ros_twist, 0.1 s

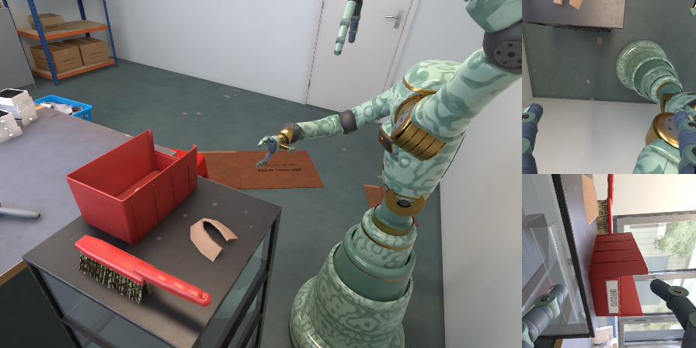R 408 163 264, 17 99 0, 0 0 100, 56, tips 0 -34 96, 0 33 97. L 213 324 621, 0 0 -100, 0 -100 0, 83, tips 0 50 96, 0 -49 97. Camera 126 835 720, 31 -75 -58, -90 -42 8

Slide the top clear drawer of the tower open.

right_twist: {linear: {x: 0.000, y: 0.000, z: -0.006}, angular: {x: 0.00, y: 0.00, z: 0.00}}
right_gripper: {position: 0.056}
right_thumb: {thumb_x: 0.000, thumb_y: 0.000, thumb_z: 0.000}
right_index: {index_x: 0.000, index_y: 0.000, index_z: 0.000}
left_twist: {linear: {x: 0.000, y: -0.002, z: -0.009}, angular: {x: 0.00, y: 0.00, z: 0.00}}
left_gripper: {position: 0.083}
left_thumb: {thumb_x: 0.000, thumb_y: 0.000, thumb_z: 0.000}
left_index: {index_x: 0.000, index_y: 0.000, index_z: 0.000}
